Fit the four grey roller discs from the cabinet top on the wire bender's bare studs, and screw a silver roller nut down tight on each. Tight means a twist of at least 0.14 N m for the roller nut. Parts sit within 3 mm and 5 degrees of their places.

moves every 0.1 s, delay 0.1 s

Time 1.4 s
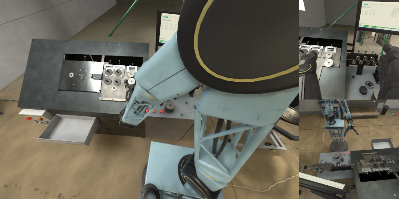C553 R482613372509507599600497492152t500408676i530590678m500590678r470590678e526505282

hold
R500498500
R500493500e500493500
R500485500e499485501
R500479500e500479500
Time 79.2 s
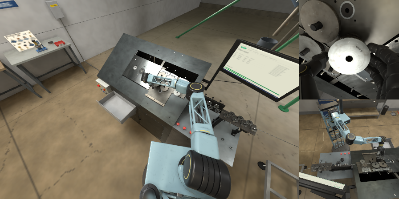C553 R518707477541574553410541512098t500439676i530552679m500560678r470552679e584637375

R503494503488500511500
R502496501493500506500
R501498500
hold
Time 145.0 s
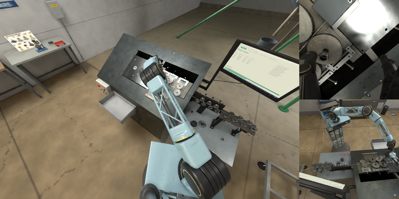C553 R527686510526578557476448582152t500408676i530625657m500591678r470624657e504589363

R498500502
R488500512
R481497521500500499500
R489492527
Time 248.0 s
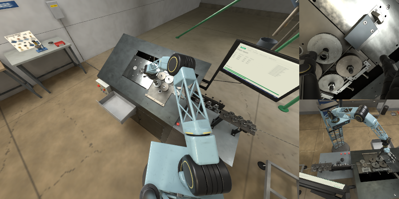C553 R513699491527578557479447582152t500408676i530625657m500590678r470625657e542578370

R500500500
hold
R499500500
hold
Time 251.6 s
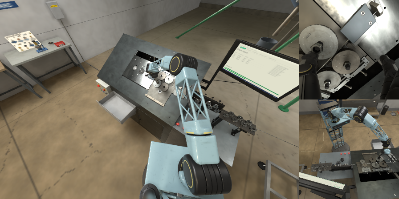C553 R517698494527577557478447582152t500408676i530625657m500590678r470625657e545578371

R471501517
R488491527t500502501
R507485527t500504502
R523486514t500504502
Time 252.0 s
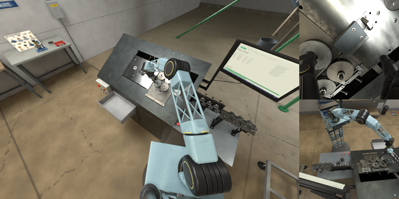C553 R509697501527578556479447583152t500404674i530625657m500590678r470625657e540586372

R532489499t500503502e521485498
R528498482e519476494
R514508473e509476492
R493515474t500495498e494487495
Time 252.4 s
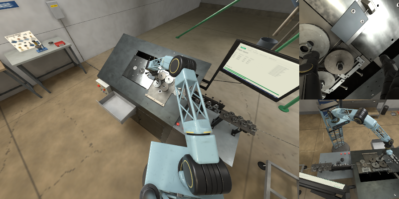C553 R518695499527577557480446582152t500412678i530625657m500590678r470625657e545582372

R477516484t500495498e486501499
R468511501t500496498e483516504
R472502518
R488492527
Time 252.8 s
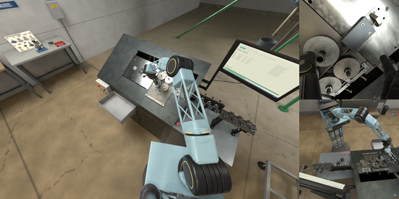C553 R510700495527578557479447582152t500403674i530625657m500590678r470625657e542581371

R507485527t500504502
R523485514t500504501
R532489499t500503501
R528499482e518476494
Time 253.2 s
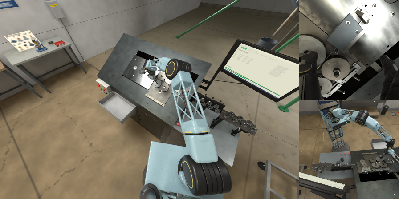C553 R514695503527578557480447582152t500410677i530625657m500590678r470625657e542587373

R516507473e512476493
R505507480t500497498
R500503492t500496498
hold
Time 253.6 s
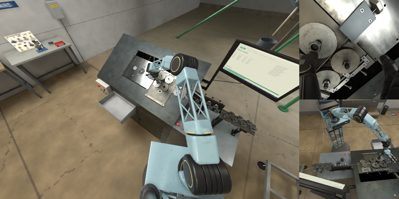C553 R520696495527577557479447582152t500409676i530625657m500590678r470625657e547578371

Rt500499500
hold
hold
R488507495
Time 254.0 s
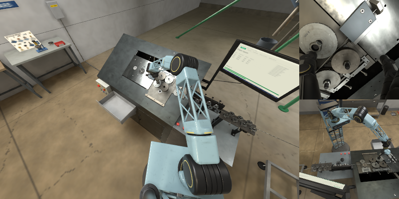C553 R520697495527578557479447582152t500407676i530625657m500590678r470625657e547578371

R476513492
R470509502
R472501517
R488492527t500504502
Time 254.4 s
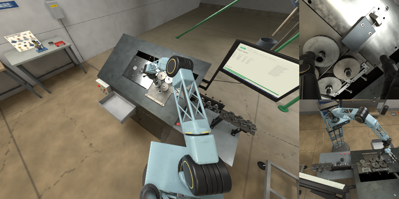C553 R511700495527578557479447582152t500403674i530625657m500590678r470625657e542582371

R507485527t500505503
R523486514t500504502e516501502
R532490498t500503501
R527499482
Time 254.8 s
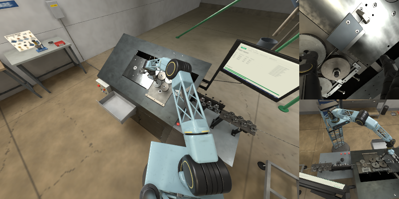C553 R514695503527578557480447582152t500410677i530625657m500590678r470625657e542588373

R513507473t500497499
R491514475t500496498
R477516485t500496498
R469511502t500497498
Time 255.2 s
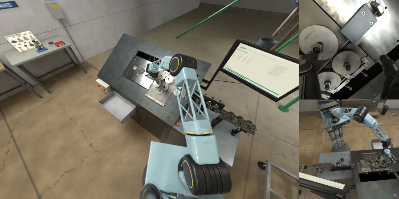C553 R517698494527577557478447582152t500408676i530625657m500590678r470625657e545579371

R472501518
R488491527e496525508
R507485527t500504503
R524486514t500504502
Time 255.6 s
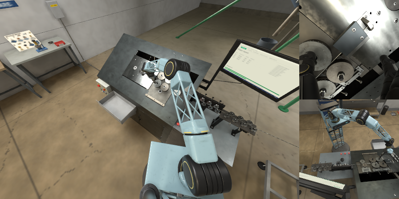C553 R509698501527578556479447583152t500405674i530625657m500590678r470625657e540587373

R532490499t500503502
R527499482
R514508473t500497498
R493514475t500496498e498488496
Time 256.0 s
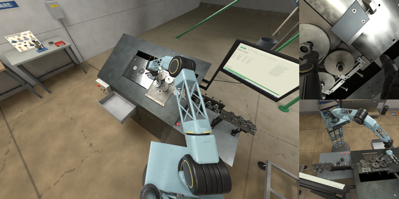C553 R519696499527577557479446582152t500411678i530625657m500590678r470625657e545583372

R476516484
R468511501t500495498
R470501517
R486492527t500503501
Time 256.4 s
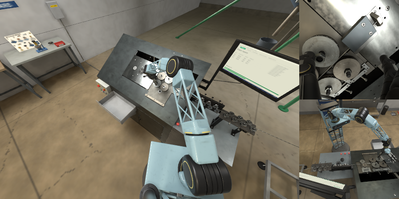C553 R511701495527578557478447582152t500402674i530625657m500590678r470625657e542582372

R507486527t500505502
R525486514t500504502
R533489499t500503501e522485498
R527498482t500499500
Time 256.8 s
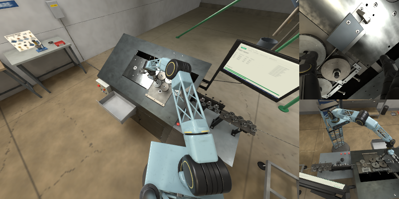C553 R515696503527578557480447582152t500410677i530625657m500590678r470625657e542588373

R513508473t500497499
R492514475
R477516485t500497498
R470510502t500497498
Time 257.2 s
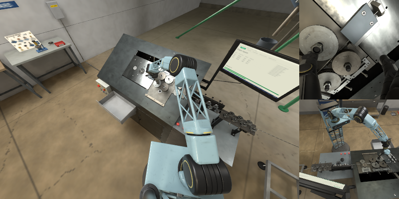C553 R517699495527577557479447582152t500407676i530625657m500590678r470625657e545579371

R472501518
R488492527t500503502
R506485527t500506503e505517506
R524485515t500506503e517501502
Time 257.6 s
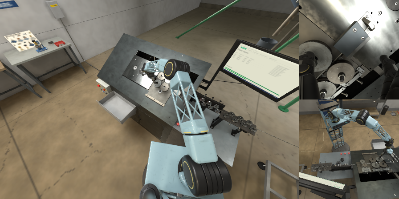C553 R509699501527578556480447583152t500404674i530625657m500590678r470625657e540587373

R533490499t500504502
R528499483
R513508473t500498499
R492513475t500497499
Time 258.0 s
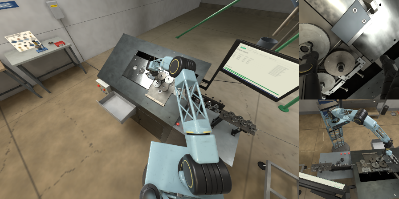C553 R519697499527578557480447582152t500411678i530625657m500590678r470625657e545583372

R477515484t500495498
R469510502
R471502518t500500499
R487492527t500503501e495526508
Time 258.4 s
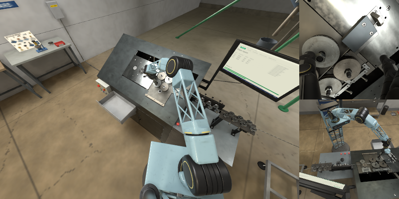C553 R511701496527578557478447582152t500403674i530625657m500590678r470625657e541582372

R507485528t500505502
R525485515
R532488502t500502501
R523493496
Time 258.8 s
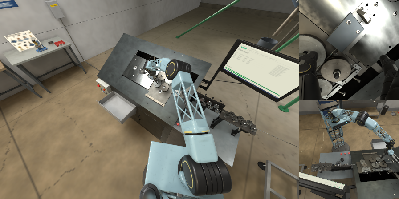C553 R515696504527578557480447582152t500410677i530625657m500590678r470625657e542589373

R509498498t500498499
Rt500498499
hold
R501500497
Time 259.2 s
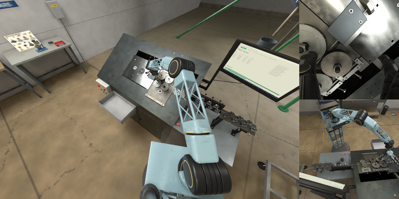C553 R518695503527578557479447582152t500408676i530625657m500590678r470625657e546585373

R504504486
R503509475e504482495
R492513475
R478515484t500497499
